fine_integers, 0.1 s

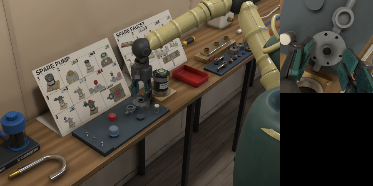R 689 -179 939, 1 0 -100, 100 -10 1, 55. Camera 28 1120 1910, 38 -74 -55, -89 -46 0
68925,-17894,93856,23202,21054,46,5511

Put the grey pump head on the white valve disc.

68864,-17936,93872,23259,21116,59,5508
